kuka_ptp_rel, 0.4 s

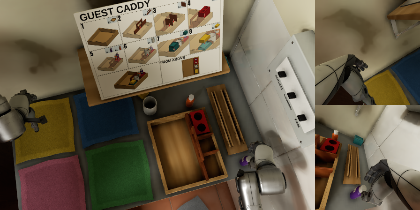R joints -40 55 37 110 52 -60 25, 288 -765 966, 0 0 -100, 82 -58 -1, 33, tips 15 28 133, 25 76 135, 6 78 135, -11 77 132. L joints 112 28 -109 81 -99 54 -96, 673 -53 1100, 0 0 -100, -100 0 0, 104, tips 9 10 133, 25 -112 135, 6 -113 135, -11 -113 131. Torso joints 810. Base. Camera 229 -355 2083, 32 -12 -94, -32 -95 1

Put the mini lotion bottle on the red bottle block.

R: PTP_REL {A1 1.12, A2 -1.30, A3 -2.27, A4 -1.36, A5 -1.74, A6 1.66, A7 -0.52}
R: GRIP(29.7)
R: SET_thumb({thumb_x 0.7, thumb_y 8.2, thumb_z -1.4})
R: SET_index({index_x -0.7, index_y -5.7, index_z -1.0})
R: SET_middle({middle_x 0.0, middle_y -2.5, middle_z -1.0})
R: SET_ring({ring_x 0.0, ring_y -1.4, ring_z 0.0})
